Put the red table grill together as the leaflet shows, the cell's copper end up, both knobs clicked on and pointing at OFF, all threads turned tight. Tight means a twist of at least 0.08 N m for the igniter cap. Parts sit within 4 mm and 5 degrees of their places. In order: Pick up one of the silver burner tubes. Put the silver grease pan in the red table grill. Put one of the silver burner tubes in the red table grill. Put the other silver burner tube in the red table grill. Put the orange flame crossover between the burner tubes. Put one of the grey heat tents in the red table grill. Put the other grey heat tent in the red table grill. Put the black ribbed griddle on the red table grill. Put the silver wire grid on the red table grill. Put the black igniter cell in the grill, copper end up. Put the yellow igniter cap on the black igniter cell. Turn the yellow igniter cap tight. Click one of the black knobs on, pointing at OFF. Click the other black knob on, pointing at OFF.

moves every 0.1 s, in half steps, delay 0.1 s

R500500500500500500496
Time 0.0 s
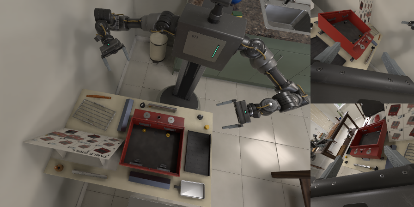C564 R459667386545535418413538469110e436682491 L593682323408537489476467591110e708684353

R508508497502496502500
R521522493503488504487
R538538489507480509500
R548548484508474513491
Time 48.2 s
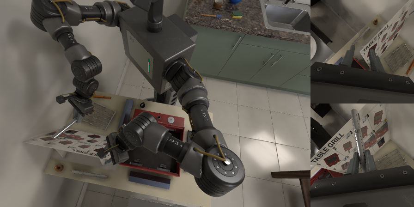C564 R419676306462581455423500564018e411592374 L463672266444579474457500590038e557605256

R502498500 B500500564
B500500570
L502500500 B500500574
R502498500 B500500577
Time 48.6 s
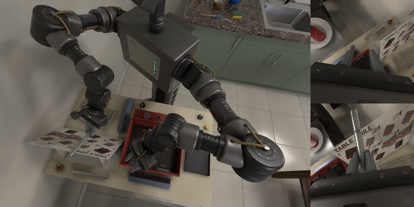C564 R441676289471581449412500548018e419592354 L491672259451579463440500580038e586605268

R502498502500500500500 B500500581
B500500584
R502498502 B500500585
L500500500500498500500 B500500586
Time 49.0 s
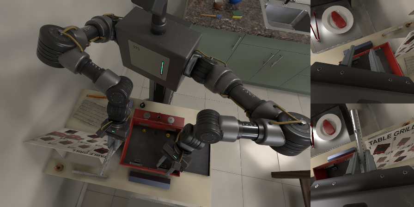C564 R471676275485581443403500526018e435592333 L527672258461579453423500564038e617606289

B500500586
B500500585
B500500584
B500500582
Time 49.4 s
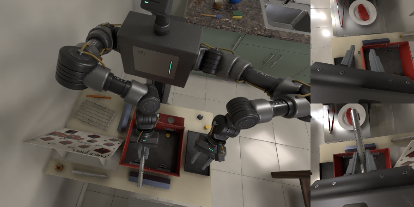C564 R505676268499581441400500501018e456592315 L564672265474579444409500542038e643605318

B500500579
B500500577
B500500572
B500500566
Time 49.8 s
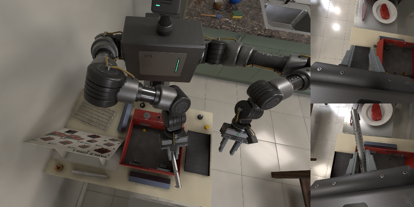C564 R537676270513581443402500478018e478592304 L595672280488579440402500520038e659605349

B500500561
B500501556
R496500500 B500501550
B500501543
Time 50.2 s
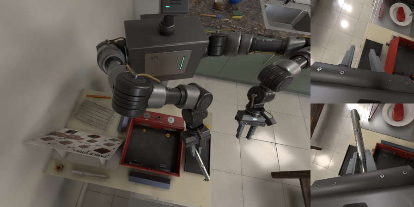C564 R561676276522581446408500461018e495592299 L616672296499579438400500502038e667605374

L496498500 B500501535
B500501528
B500501520
R496498500 L498500498 B500501512
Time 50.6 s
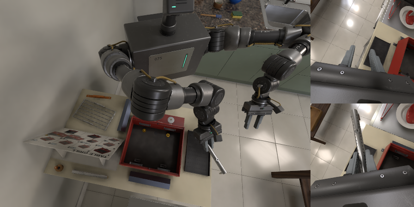C564 R573676281528581448412499452018e504592298 L626672307505579439400500492038e669605388

R496498498 L496500498500502500500
hold
hold
L500500500
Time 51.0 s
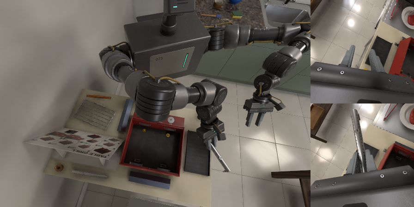C564 R574676282529581449413500451018e505592298 L627672308505579439400500492038e669605389

hold
hold
hold
hold
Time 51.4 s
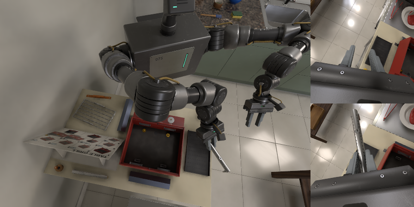C564 R574676282528581449413500451018e505592298 L627672308505579439400500492038e669606389

R483510488500506500500 B500500500
R465522475500512500500
R440538462500520500500
R423552456500526500500
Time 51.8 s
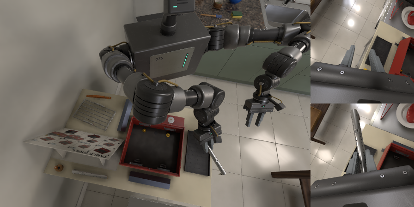C564 R569680278525581447410500457018e503594295 L627672308505579439400500492038e669606389

R402572460500536500500e486520480
R392582477500542500500e501520490
R388588506500546500500e524522503
R393590535500548500500e548528516
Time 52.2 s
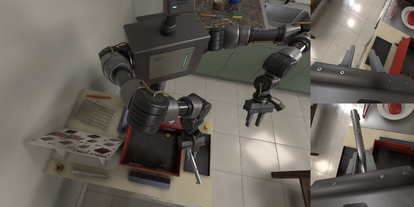C564 R548696273510581442401500483018e502599292 L626672308505579439400500492038e669606389

R408584561500544502500e567536526
R424576577500540502500e577552532
R444566578500532502500e573558531
R462560566500524500500e561558528
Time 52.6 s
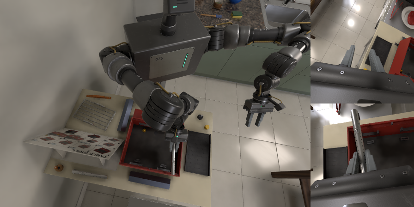C564 R533711286494581441401500510018e515608297 L627672308505579439400500492038e669606389

R479566542500514500500e546562518
R489574523
R497578508
R498574504
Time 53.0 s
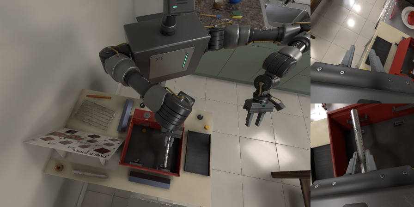C564 R530725291490581442401500517018e522621299 L627672308505579439400500492038e669606389

R500560502e503564492
R500544502500500500500e501550494
R500524500e499530496
hold
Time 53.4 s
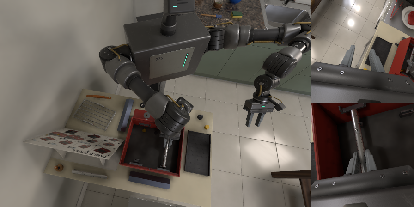C564 R530735291490581442401500517018e523632298 L627672308505579439400500492038e669605389

hold
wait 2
R500500502
R498506502
R498510504
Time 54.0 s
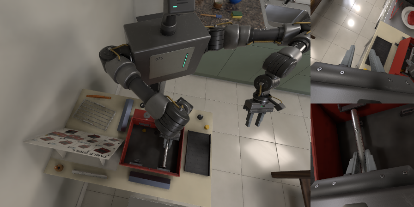C564 R530735292490581442401500517018e523632298 L627672308505579439400500492038e669605389

R500512502
R500512502
R498512500
R498514498
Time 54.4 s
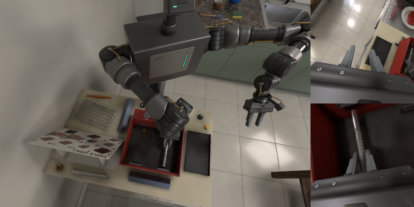C564 R530738292490581443401500517018e523634298 L627672308505579439400500492038e669605389

R498514498
R498510498
R498496498
R498494498
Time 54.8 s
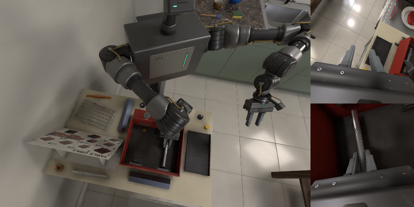C564 R530740292490580441401500517018e524636299 L627672308505579438400500492038e669605389

hold
hold
hold
hold
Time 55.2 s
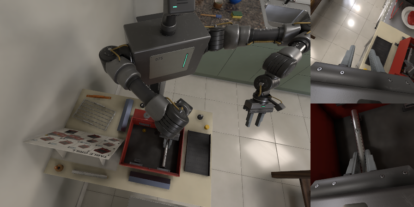C564 R530739292490581442401500517018e523635298 L627672308505579439400500492038e669605389

R496500498
R497504496
R497506496
R497506494498500502500
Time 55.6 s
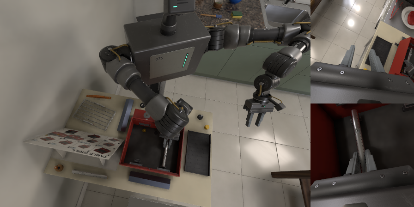C564 R530739292490581443401500517018e523636298 L627672308505579439400500492038e669605389

R498498498500500500500
hold
hold
hold
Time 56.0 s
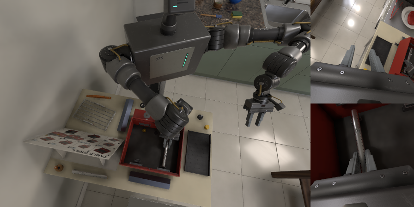C564 R530739292491581443401500517018e523635298 L627672308505579439400500492038e669605389

hold
hold
R498500498498500502500
R496502498
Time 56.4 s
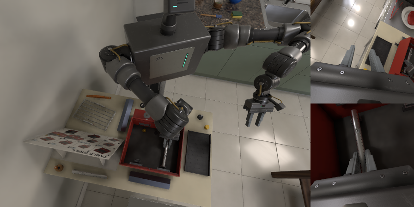C564 R530739292490581443401500517018e523635298 L627672308505579439400500492038e669605389

R496504498
R497506496
hold
hold
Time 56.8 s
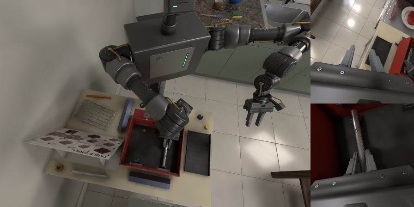C564 R530739292490581442401500517018e524636298 L627672308505579438400500492038e669605389

hold
R498504498
R498506498
hold
R498506500502498500500
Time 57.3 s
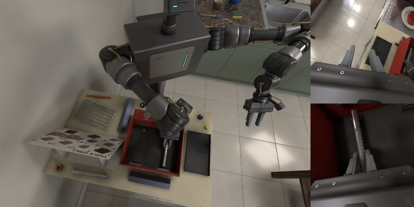C564 R530740292490580441401500517018e524637299 L627672308505579438400500492038e669605389

R500508500
R500506500
hold
R498506500502502498500
R498506500502504498500
R500504500
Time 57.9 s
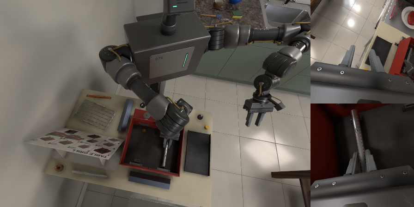C564 R530740292490580441401500517018e524637299 L627672308505579439400500492038e669605389

R498504500
R498506500
R498506498
R500504498502500500500
R500506498502496500500
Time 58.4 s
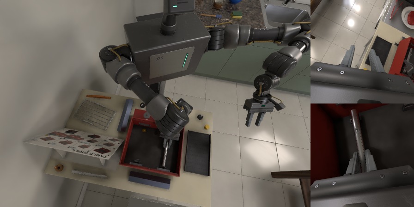C564 R530740292489580442402500517018e524637299 L627672308505579438400500492038e669605389

R502506498500492498500
R502504500500492498500
R500504500
R498504498
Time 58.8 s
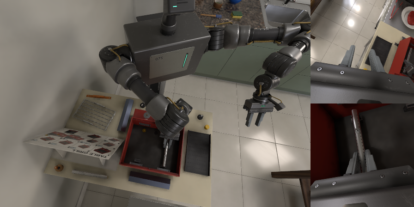C564 R530740292491580441401500515018e524637299 L627672308505579439400500492038e669605389

R496506500
R496504501
R498504504
R498506502
hold
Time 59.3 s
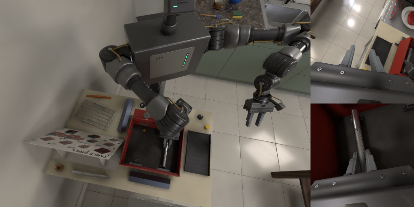C564 R530740292491580441401500515018e524637299 L627672308505579439400500492038e669605389

R498504502502498500500
R500504502
R500506500
hold
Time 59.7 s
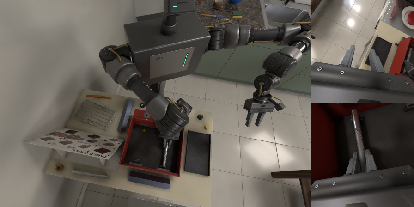C564 R530740292491580441401500515018e524637299 L627672308505579439400500492038e669605389

R498504498
R499504496
R499506496
R497506496
R495504493
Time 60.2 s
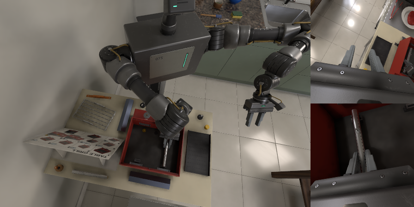C564 R530740292491580441401500515018e523637298 L627672308505579438400500492038e669605389

R493506493
hold
R491506495
R489504495
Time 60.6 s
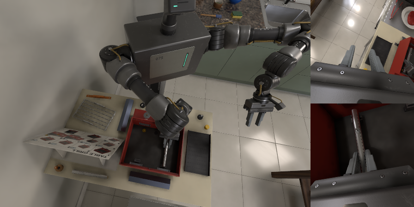C564 R530740292492581441401501515018e523637298 L627672308505579438400500492038e669605389

R489506495
hold
R492506497500502502500
R494506499500506502500
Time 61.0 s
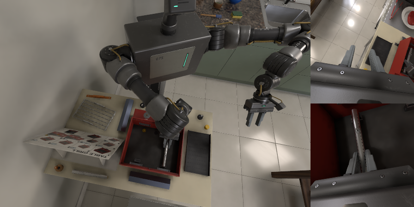C564 R530740292491581442401501516018e523637298 L627672308505579438400500492038e669605389

R498506500500508502500
R500506502500508502500
R502504502502506500500
R504504502502500498500
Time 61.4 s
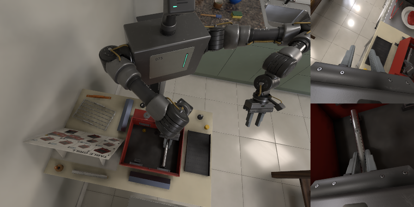C564 R530740292489580442402499518018e524637299 L627672308505579439400500492038e669605389

R504506502502492498500
R504506500500486498500
R504504502500488500500
R503504504502490500500
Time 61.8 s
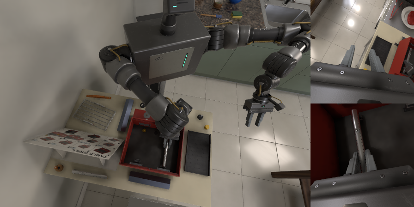C564 R530740292492580441401500514018e524637299 L626672308505579438400500492038e669605389

R505504505
R508506503
R509506505
R511504507
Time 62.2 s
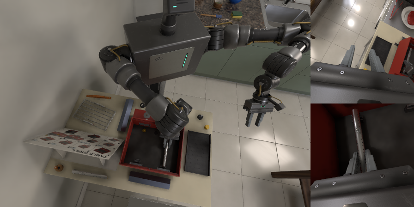C564 R530740292491580441401499513018e524637299 L626672308505579439400500492038e669605389

R513504506
R516506504
R518506504
R516504504500496496500
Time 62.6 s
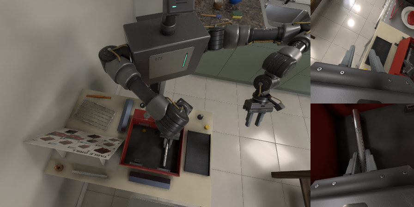C564 R530740293490580441401498514018e524637299 L626672308505579439400500492038e669605389

R510504503500498498500
R506504503500502500500
R502504502500504502500
R498502504500508500500
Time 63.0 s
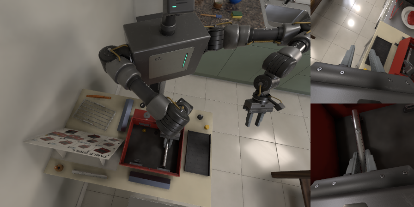C564 R530740293488580440401497516018e525638300 L627672308505579439400500492038e669605389

R496498503500510500500
R496498503
R496500501500504500500
R496502501500496500500
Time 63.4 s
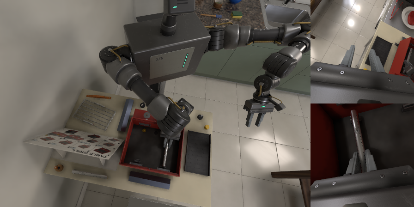C564 R530740293487579441402498518018e525638300 L627672308505579439400500492038e669605389

R496504501500492500500
R496506501
R498508502
hold
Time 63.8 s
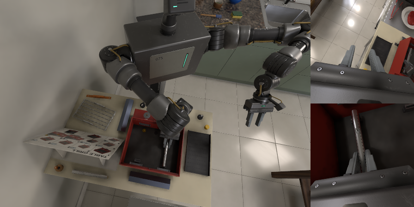C564 R530740293489579440401498516018e525638300 L627672308505579439400500492038e669605389

R498508500502502502500
R498506500502506502500
R498506500502508500500
R498506500500506500500
R498504500500502500500
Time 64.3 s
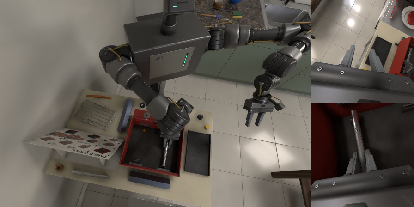C564 R530740292487579440402498518018e525638300 L627672308505579439400500492038e669605389

R498504500498500500500
hold
R500506500
R502504498500500500500
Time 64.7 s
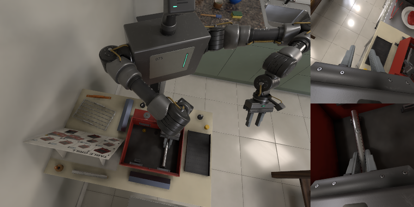C564 R530740292487579440402498517018e525638300 L627672308505579439400500492038e669605389

R502504496
R503506494
hold
R501504492
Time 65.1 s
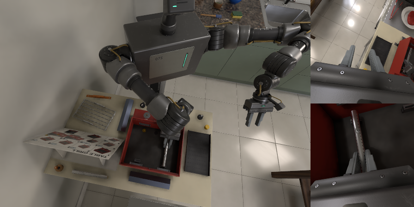C564 R530740292487579440402497517018e525638300 L627672308505579438400500492038e669605389

R501504490
R501504488
R499506488
R500504486
R498504488500498500500
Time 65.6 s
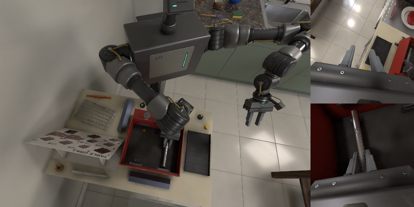C564 R530740292487579440402497517018e525638300 L627672309505579438400500492038e669605389

R497506490
R499506494500496500500
R498506498
R498506500
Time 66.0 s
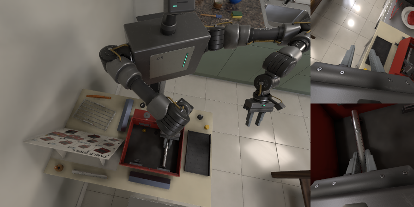C564 R530740292488579440401498516018e525638300 L627672308505579438400500492038e669605389

R498506502500500500500
R498506504500502500500
R498506504500504500500
R500504504500504500500
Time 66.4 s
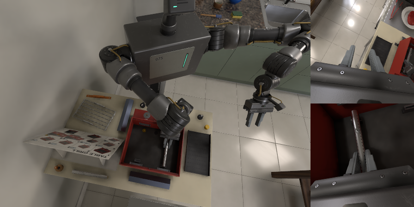C564 R530740292488579440401498517018e525639300 L627672308505579439400500492038e669605389

hold
R498506504
R496504501
hold
R494506503
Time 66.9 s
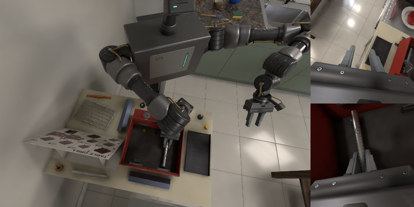C564 R530740292488579439402498517018e525639300 L627672308505579439400500492038e669605389

R491504505
R490504503
R489506505
R487506506
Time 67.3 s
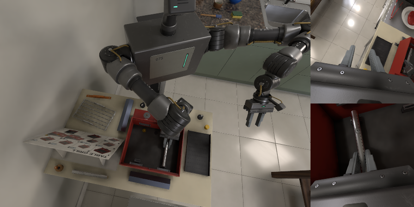C564 R530740292488578439401498517018e525639300 L627672308505579439400500492038e669605389

R485504508
R487504508502500502500
R489502507502498502500
R494498503501494504500
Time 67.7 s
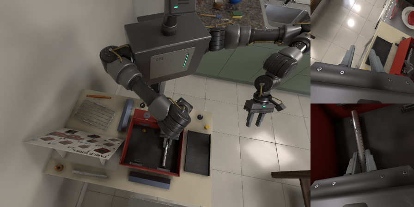C564 R530740292489578439401499517018e525639300 L627672308505579439400500492038e669605389

R498498502
R502500500502494502500
R502502498502498500500
R500504498500504500500
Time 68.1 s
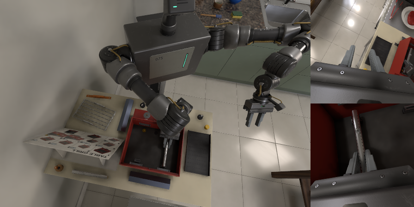C564 R530740292489579439401498515018e525638300 L627672308505579439400500492038e669605389

R500506500500508500500
R500506500500508500500
hold
R500506500500500498500
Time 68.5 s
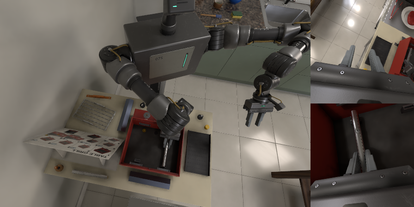C564 R530740292487579440402497518018e525639300 L627672308505579439400500492038e669605389

R502504500500494498500
R502504500500490500500
R502504500502490500500
R500504502
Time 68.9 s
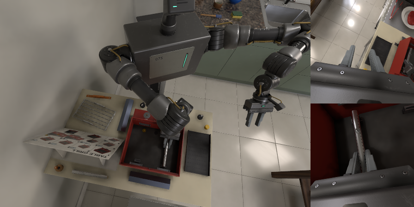C564 R530740292489578439401497515018e525639300 L627672308505579439400500492038e669605389

R501506504
hold
R503504506
R503506508
R505506511
